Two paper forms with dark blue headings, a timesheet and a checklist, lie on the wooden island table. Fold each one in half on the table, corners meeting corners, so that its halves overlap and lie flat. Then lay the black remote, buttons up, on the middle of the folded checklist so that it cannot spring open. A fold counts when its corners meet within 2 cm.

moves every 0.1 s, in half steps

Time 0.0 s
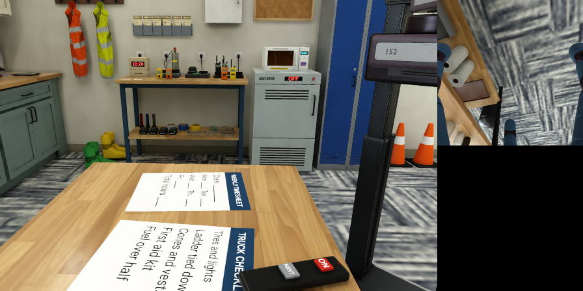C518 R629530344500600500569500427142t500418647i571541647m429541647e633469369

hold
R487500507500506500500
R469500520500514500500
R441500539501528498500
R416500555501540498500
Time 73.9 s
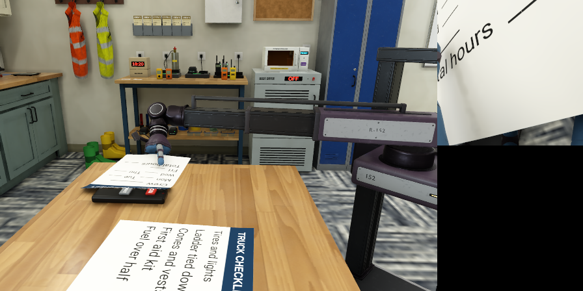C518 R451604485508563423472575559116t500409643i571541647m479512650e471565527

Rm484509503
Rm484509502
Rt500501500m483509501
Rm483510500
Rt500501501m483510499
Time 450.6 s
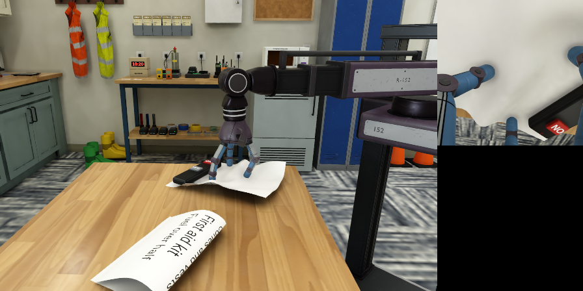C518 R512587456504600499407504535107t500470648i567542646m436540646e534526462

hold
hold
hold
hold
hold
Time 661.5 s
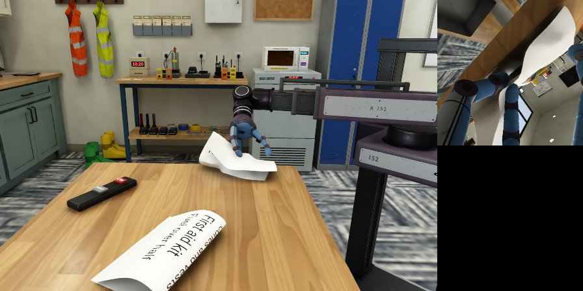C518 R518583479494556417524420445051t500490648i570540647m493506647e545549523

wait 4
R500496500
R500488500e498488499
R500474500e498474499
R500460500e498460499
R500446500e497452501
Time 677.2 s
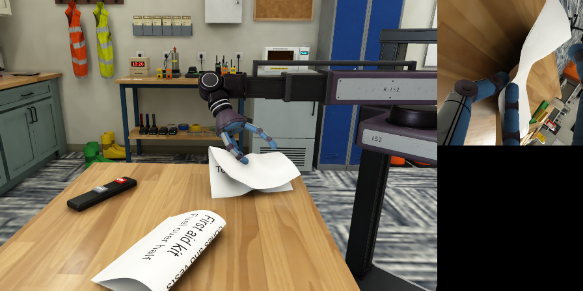C518 R519577453541571442513433427050t500490647i570540647m494507647e519533489

R497514501509500505500
R495526504515500510500
R494536506522500514500
R494534506521502516500
R495524504515500510500
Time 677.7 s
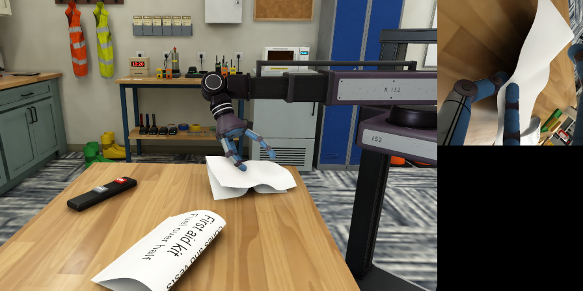C518 R518583454535580451518444419051t500489648i570540647m494507647e521533486

R496512503508500506500
hold
hold
hold
hold
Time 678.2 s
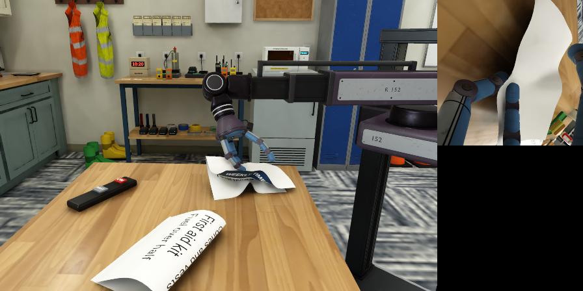C518 R517583455533582453519445418051t500489648i570540647m494507647e522533485

R500490500e500490500
R500476500e500476500
R500464500e500464500
R500464500e500464500
R500476500e500476500
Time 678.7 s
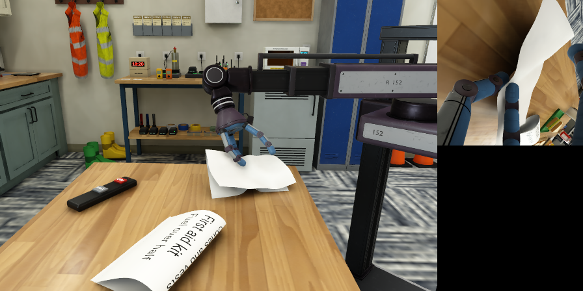C518 R517578455533582453519446418051t500490648i570540647m494507647e522528485

hold
hold
hold
hold
R499514502510502507500
R496528503518502517500
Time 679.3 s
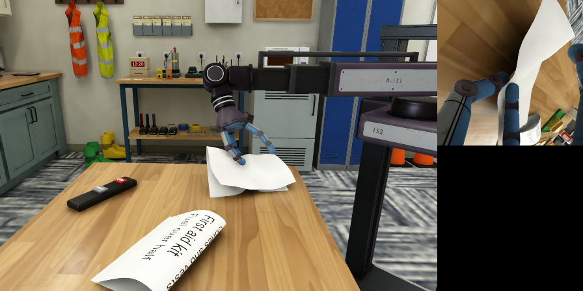C518 R517578455531584455520448417051t500490648i570540647m494507647e522527484

R496536503526504523500
R495532504525502525500
R497522505517502518500
hold
hold
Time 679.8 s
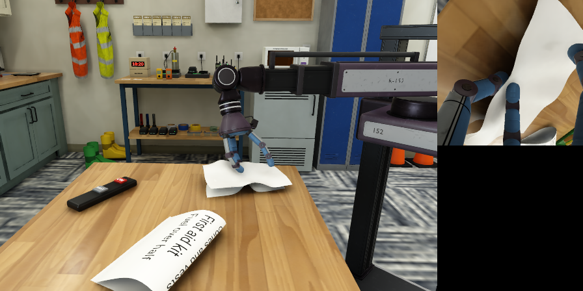C518 R516584456519592467524463410051t500489648i570540647m494507647e529527479

R498502499502500501500
hold
hold
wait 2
R500496500
R500486500e498486499
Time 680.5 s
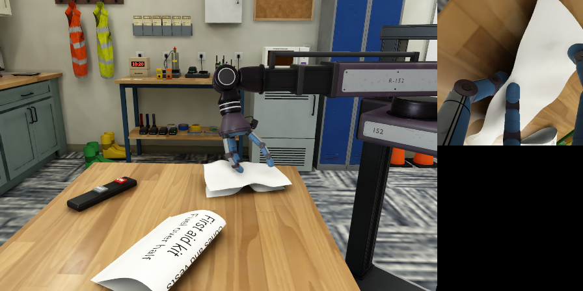C518 R516584456519593468524464410051t500489648i570540647m495507647e529527478

R500478500e498478499
R500480500e498480499
hold
hold
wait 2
R501510498512504507500
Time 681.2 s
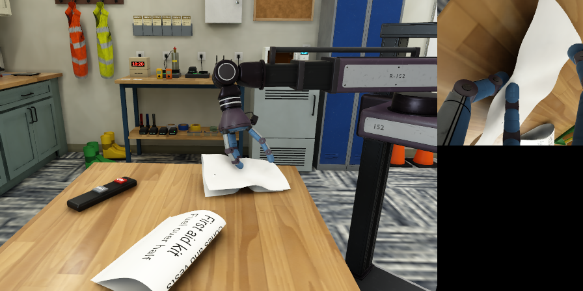C518 R516581456519593468524464410051t500489648i570540647m494507647e529524478

R501518498526506516500
R502522496535510523500
R500518496534508525500
R499510497524506519500
hold
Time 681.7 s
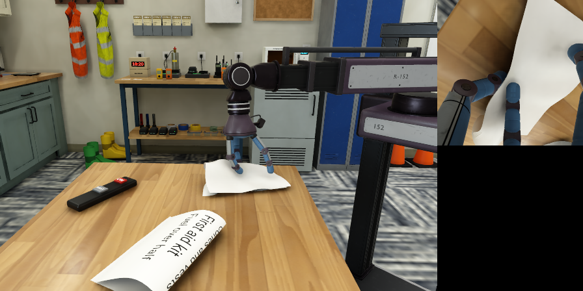C518 R516585456504599487523487404052t500488648i570540647m495507647e538524469

hold
hold
hold
Rt500492498
hold
Rt500492498
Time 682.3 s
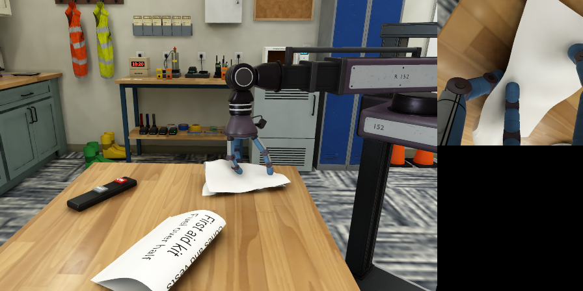C518 R516585456503599489523488403055t500482647i570540647m495505646e539524468

Rt500488499
Rt500486500
Rt500485500
Rt500484500
hold
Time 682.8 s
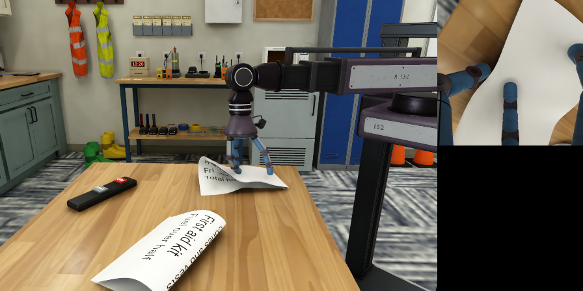C518 R516585456503599489523488403068t500462647i570540647m494504647e538524468

Rt500493500
hold
hold
hold
hold
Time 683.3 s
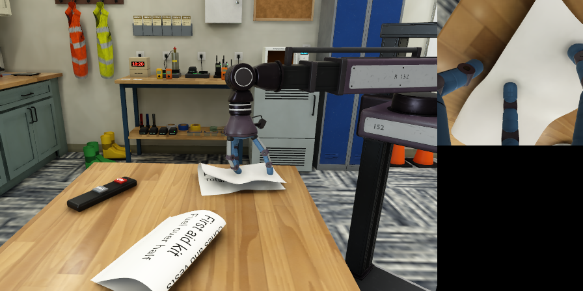C518 R516585456503599489523488403072t500455647i570540647m494504647e538524468

Rm493504500
hold
Rm489506503
Rm484509505
Rm484509505
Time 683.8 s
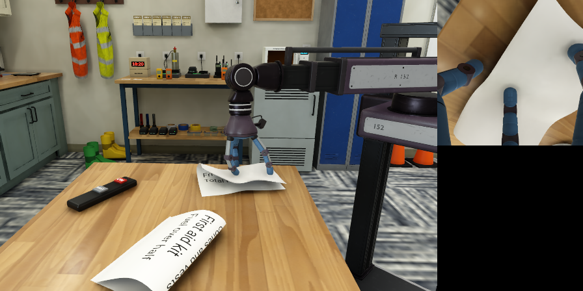C518 R516585456503599489523488403081t500455647i570540647m483510649e538524468

Rm484509504
Rm483509502
Rm483509501
Rm483510500
Rm484510499
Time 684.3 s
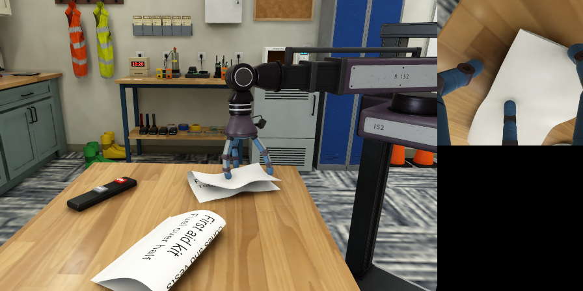C518 R516585456503599489523488403100t500455647i570540647m458524653e538524468

Rm485509498
Rm487508497
Rm488507496
Rm489506496
Rm491505496
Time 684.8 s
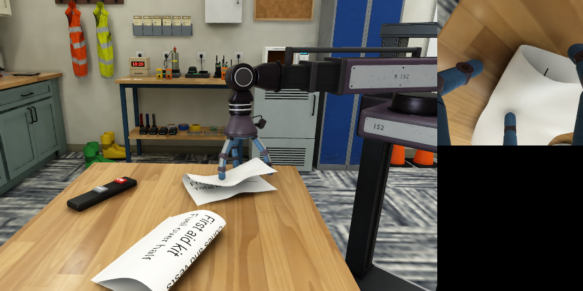C518 R516585456503599489523488403115t500455647i570540647m438536649e538524468

hold
hold
hold
Rt500501500
hold
Rt500502499
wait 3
R500496500
R500488500e500488500
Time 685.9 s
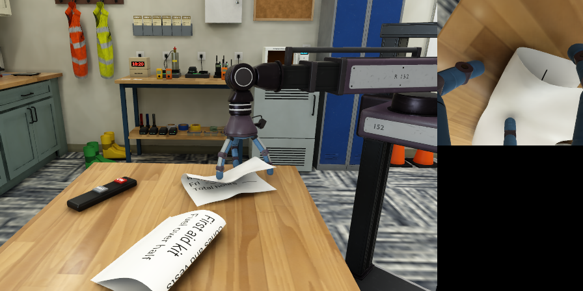C518 R516585456503599489523488403118t500457646i570540647m432539647e538524468

R500480500e500480500
R500480500e500480500
hold
hold
hold
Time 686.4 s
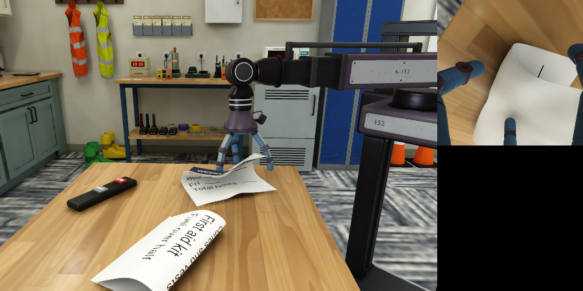C518 R516582456503599489523488403118t500457646i570540647m432539647e538520468

hold
hold
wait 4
R500502500
R500508500
R500512500
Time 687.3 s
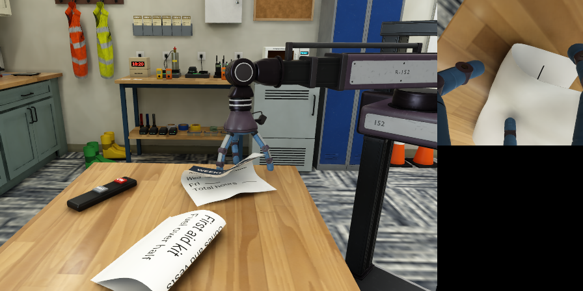C518 R516582456503599489523488403118t500457646i570540647m432539647e538521468

hold
hold
hold
hold
R497502501506498497500
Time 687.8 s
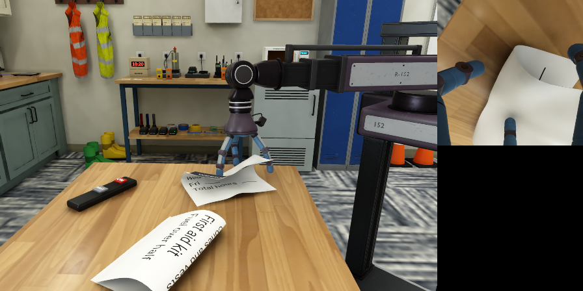C518 R516583456503599489523488403118t500457646i570540647m432539647e538522468

R496502500514494494500
R491502500523488490500
R489498499530484486500
R488494498535482485500
R485488499536482483500
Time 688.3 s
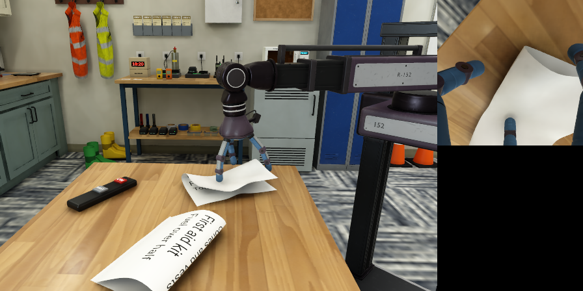C518 R514583457511599506531503405118t500457646i570540647m432539647e532522459

R485486499533478484500
R481484501530472486500
R478484502523466490500
R478484502520462492500
R478486504518460491500
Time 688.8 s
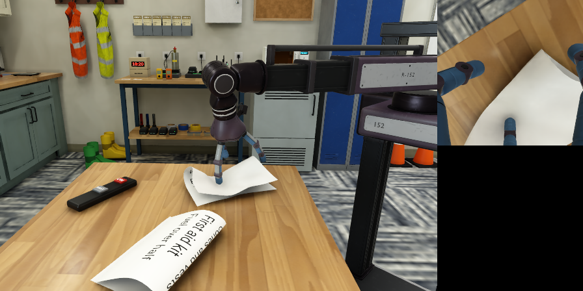C518 R510580458516594530552518416118t500457646i570540647m432539647e524522447

R478486504518462491500
R480488503515468492500
R486488501510476494500
R492492503506486497500
hold
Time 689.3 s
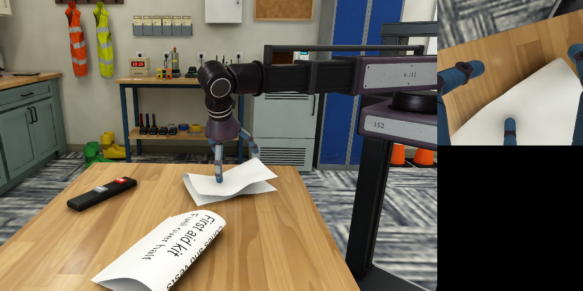C518 R506577459513589543570523432118t500457646i570540647m432539647e522522441

R498500499
hold
hold
hold
Rt500514501i495497501
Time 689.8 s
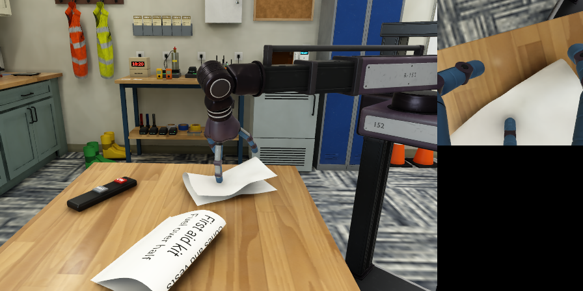C518 R506577459512589544570523433118t500457646i570540647m432539647e522522441

Rt500510503i484490505
Rt500510503i484490505
Rt500512501i483491504
Rt500515499i483491502
Rt500516498i483491501
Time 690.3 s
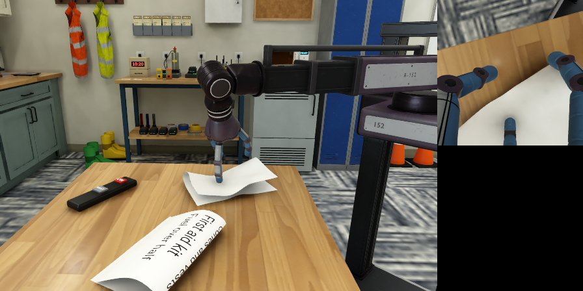C518 R506577459512589544570523433090t500477648i549528652m432539647e522522441

Ri483490500
Rt500505499i484490498
Ri484490497
Ri484491496
Ri486492497
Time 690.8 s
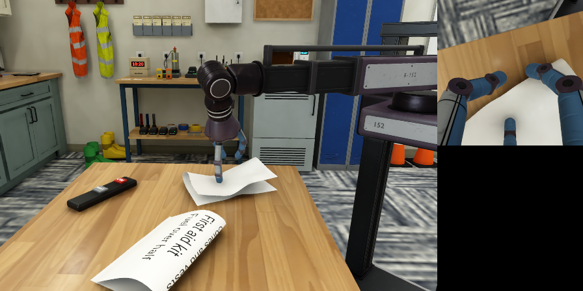C518 R506577459512589544570523433064t500486647i524514650m432539647e522522441

Ri488493497
hold
hold
Ri498499499
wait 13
R503500499500504500500
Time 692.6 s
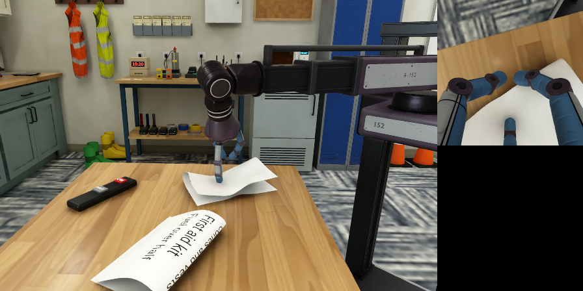C518 R506577459512589544570523433055t500486647i512507647m432539647e522522441

R507500499498512499500
R511502497498520499500
R514502496497528501500
R516502495497530501500
R517502493497532501500
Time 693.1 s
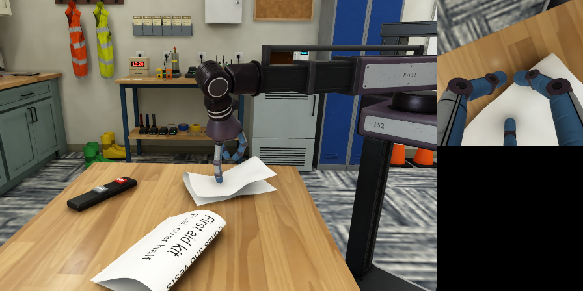C518 R509577458519590540559522423055t500486647i512507647m432539647e521522442

R517502493497532501500
R515502492497534501500
R515502492497534501500
R515502490497532501500
R515502488497532501500
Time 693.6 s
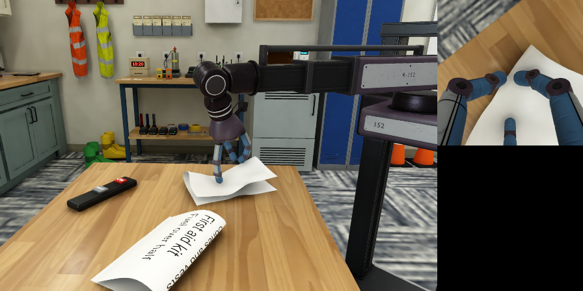C518 R512578456527591532538521410055t500486647i512507647m432539647e519522444

R515502490496532503500
R514508491494528508500
R514512496489520512500
R511518501484512517500
R511518506480506521500
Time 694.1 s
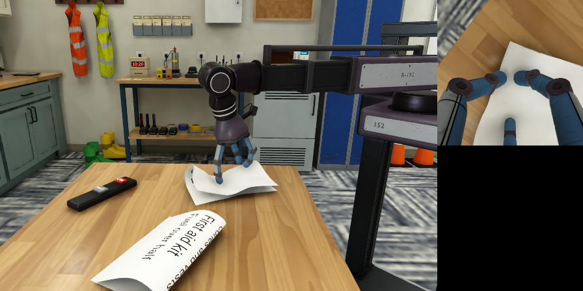C518 R515580454526594522519517403055t500486647i512507647m432539647e523522448

R508518506478502525500
R508514506480500525500
R506512506480500525500
R506508506481500524500
R504504505483500520500
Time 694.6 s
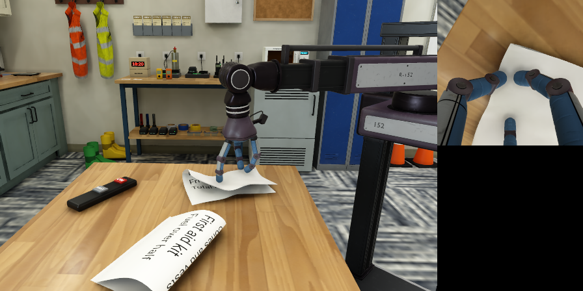C518 R516583455508600506516505401055t500486647i512507647m432539647e536522458

R504502502487500516500
R502500501493500510500
hold
hold
hold
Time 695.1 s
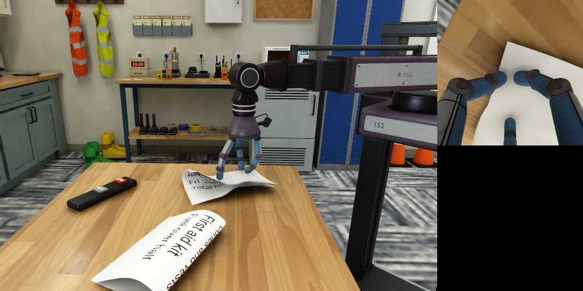C518 R517584455500600500516500401055t500486647i512507647m432539647e541522461

hold
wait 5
R500506500
R500514500e502514501
R500520500e502520501
R500516500
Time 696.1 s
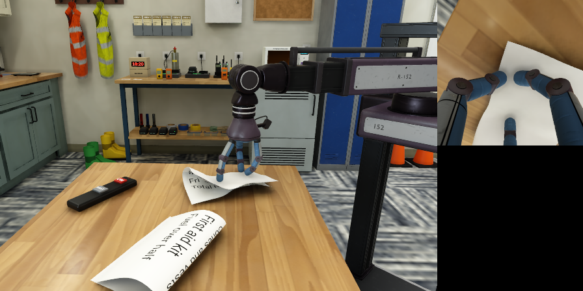C518 R517586455500600500516500401055t500486647i512507646m432539647e541524461

hold
hold
hold
hold
hold
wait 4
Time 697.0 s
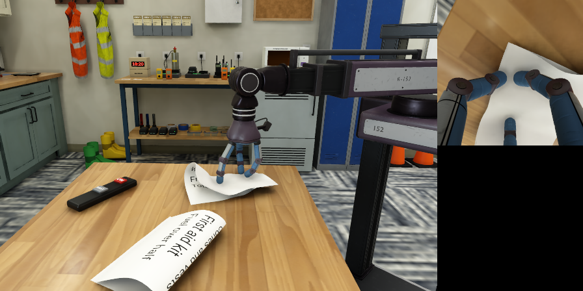C518 R517587455500600500516500401054t500486647i512507646m432539647e541525461

R498496499
R498486499e500486500
R500478500e500478500
R500480500e502480501
hold
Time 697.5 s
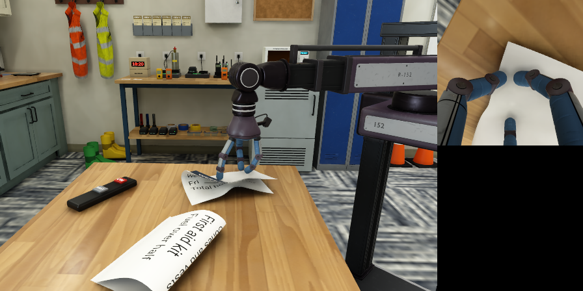C518 R517583455500600500516500401054t500486647i512507646m432539647e541522461

hold
hold
hold
hold
hold
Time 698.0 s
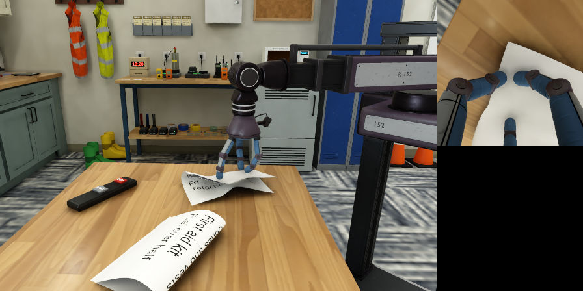C518 R517583455500600500516500401054t500486647i512507646m432539647e540522461

hold
R498500499506500492500
R496498498514500482500
R494494494519500476500
R492492494522500475500
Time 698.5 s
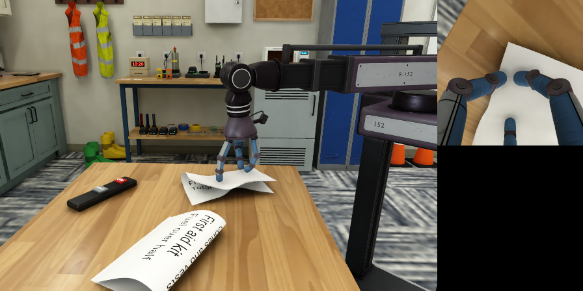C518 R516583455510599508516506401054t500486647i512507646m432539647e535522458

R493488492522500475500
R492484494523500474500
R492480494521500473500
R490478493520500475500
R494484494514500482500
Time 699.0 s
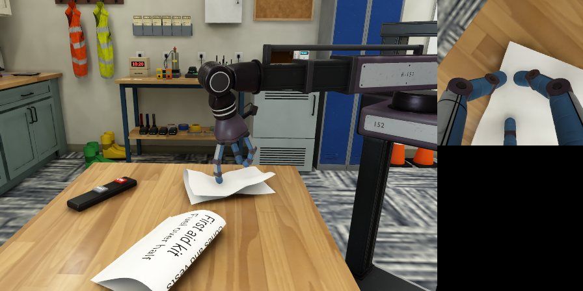C518 R515579453529593523519519404054t500486647i512507646m432539647e522522448

hold
hold
hold
hold
hold
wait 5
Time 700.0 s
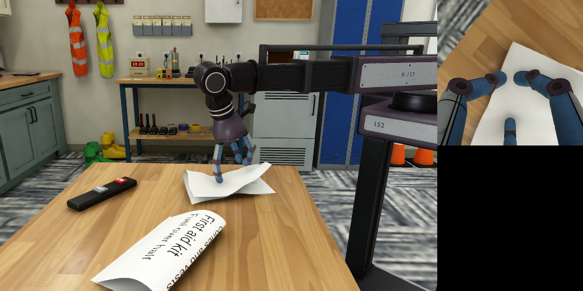C518 R515578453531592525519520404054t500486647i512507646m432539647e519522446

R502500496500506500500
R504500493500516500500
R507500488502528501500
R509498482503536499500
R511498479501540498500
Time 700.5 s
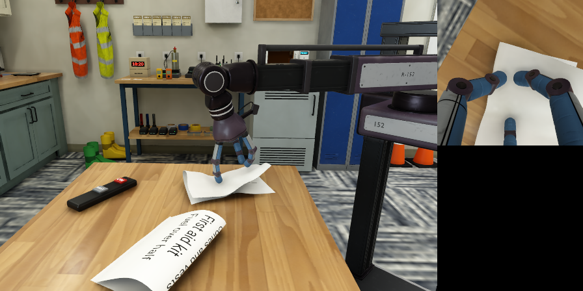C518 R516578451535591520502521402054t500486647i512507646m432539647e519522446

R509498478501542498500
R509498480501542498500
R507498479501542498500
R506498476499542497500
R504498475499544497500
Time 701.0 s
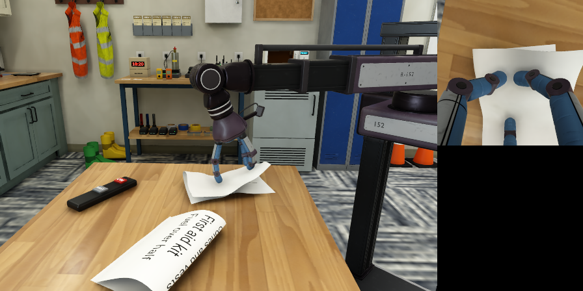C518 R518578445541591508471521407054t500486647i512507646m432539647e517522448

R501496476500544496500
R500496478500542496500
R499496477500542496500
R498498478499542497500
R496498478499542497500
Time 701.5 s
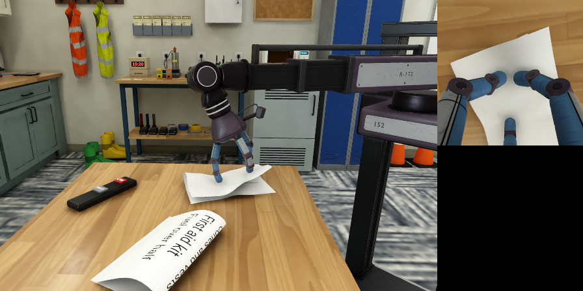C518 R518577440544590494443522421054t500486647i512507646m432539647e515522450

R493498478499542497500
R493498478499542497500
R492498477499544497500
R491498479498544499500
R491500479500544500500
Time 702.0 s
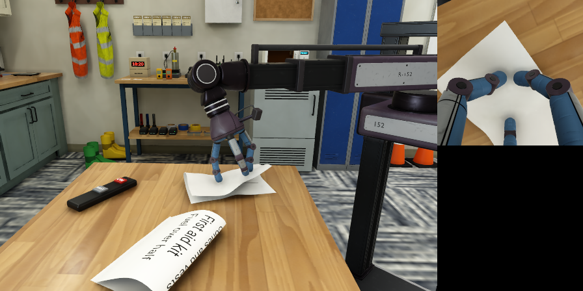C518 R516577435541589479421523444054t500486647i512507646m432539647e515522454

R490500481500542500500
R487500482500542500500
R484500483500542500500
R484500483499542502500
R484500483500542500500
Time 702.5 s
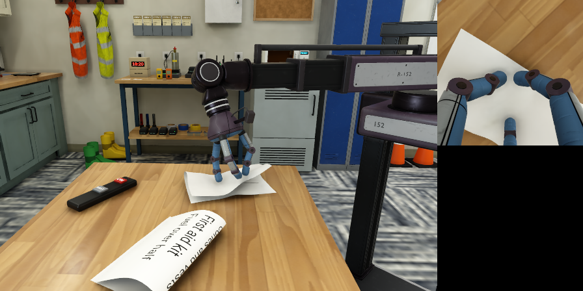C518 R513577430532589468407523472054t500486647i512507646m432539647e517522456

R483500484500542500500
R482500486500544500500
R481500488499544502500
R481500490499542502500
R480500491500542500500
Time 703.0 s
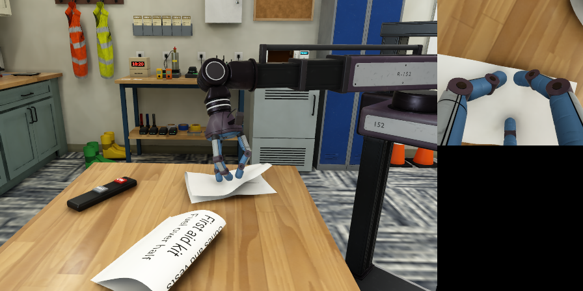C518 R508577427519589459403523504054t500486647i512507646m432539647e520522458

R478500491500542500500
R480500491500542500500
R483498493497536501500
R487498495498528499500
hold
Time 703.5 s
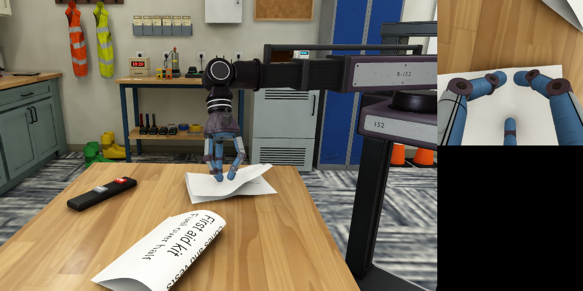C518 R504577426508589455408523531054t500486647i512507646m432539647e523522459

R496500500500506500500
hold
hold
hold
R496500500500508500500
R492502498502516501500
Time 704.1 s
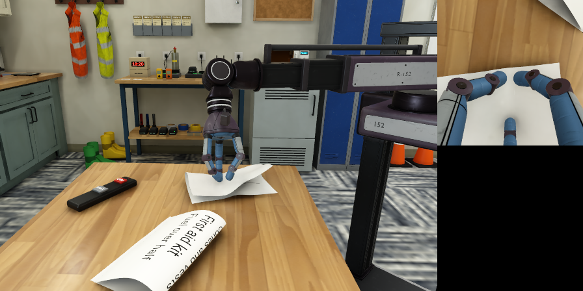C518 R503577426506589455409523534054t500486647i512507646m432539647e524522460

R487502500502528501500
R482504500504536502500
R479502500503542499500
R478502500503544499500
R477502501502544501500
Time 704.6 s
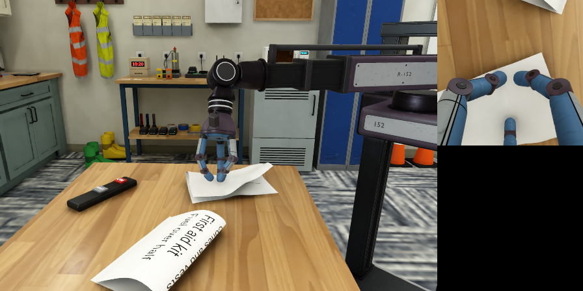C518 R499577426493590457422522559054t500486647i512507646m432539647e527522459

R478500504502544501500
R478500507499544502500
R477500508500544500500
R477500508500544500500
R478500511500544500500
